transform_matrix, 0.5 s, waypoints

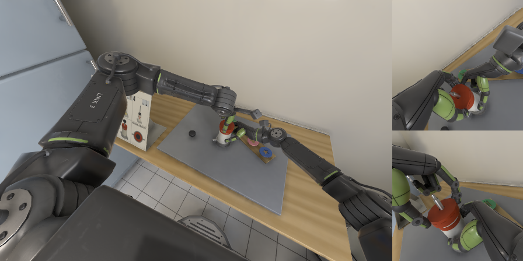R 531 56 76, -40 75 -53, 89 46 -1, 52, tips 14 12 124, 24 79 126, 7 80 125, -10 43 56, -22 42 51. L 528 59 148, 0 0 -100, -100 6 0, 60, tips 15 -9 125, 24 -84 125, 6 -84 125, -10 -40 62, -21 -39 56. Base. Camera 96 30 586, 60 25 -76, 39 -92 0
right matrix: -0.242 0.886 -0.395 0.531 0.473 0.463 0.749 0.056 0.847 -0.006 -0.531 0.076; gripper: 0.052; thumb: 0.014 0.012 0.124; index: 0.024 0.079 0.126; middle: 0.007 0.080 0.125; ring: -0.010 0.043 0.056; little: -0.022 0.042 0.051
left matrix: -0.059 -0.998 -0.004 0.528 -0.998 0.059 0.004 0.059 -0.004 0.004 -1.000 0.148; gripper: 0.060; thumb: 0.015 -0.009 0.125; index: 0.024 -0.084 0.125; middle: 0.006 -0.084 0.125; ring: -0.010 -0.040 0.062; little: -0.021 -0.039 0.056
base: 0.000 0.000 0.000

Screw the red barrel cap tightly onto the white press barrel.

right matrix: -0.243 0.886 -0.395 0.530 0.472 0.464 0.750 0.057 0.847 -0.004 -0.531 0.076; gripper: 0.037; thumb: 0.018 0.051 0.114; index: 0.022 0.060 0.122; middle: 0.006 0.063 0.121; little: -0.021 0.041 0.051
left matrix: -0.751 -0.660 -0.002 0.529 -0.660 0.751 0.000 0.059 0.001 0.001 -1.000 0.148; gripper: 0.045; thumb: 0.017 -0.048 0.115; index: 0.023 -0.064 0.123; middle: 0.006 -0.065 0.120; ring: -0.009 -0.040 0.057; little: -0.021 -0.040 0.053
